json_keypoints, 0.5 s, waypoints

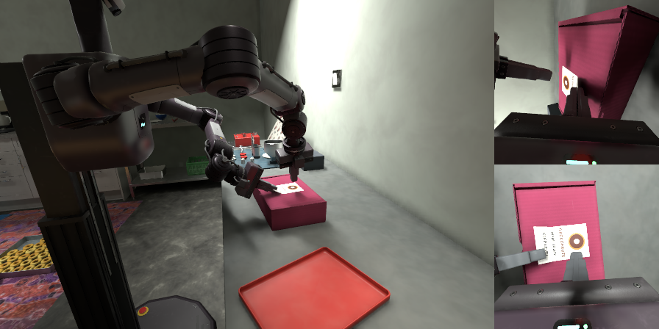R 586 -22 128, 13 35 -93, 99 -2 13, 0. L 513 -9 91, 87 10 -49, -49 0 -87, 0. Base. Camera 306 -732 431, 16 94 -31, 98 -19 -6
{"right": {"points": [570.7, -64.1, 239.2, 576.1, -22.1, 126.5, 595.9, -22.4, 129.1]}, "left": {"points": [409.3, -20.6, 149.8, 508.5, -8.9, 82.5, 518.3, -8.9, 100.1]}, "base": [0.0, 0.0, 0.000]}

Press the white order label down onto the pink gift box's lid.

{"right": {"points": [568.5, -28.0, 207.9, 574.3, 13.1, 94.9, 594.2, 12.8, 97.5]}, "left": {"points": [409.5, -20.3, 149.6, 508.4, -8.5, 81.9, 518.3, -8.5, 99.4]}}
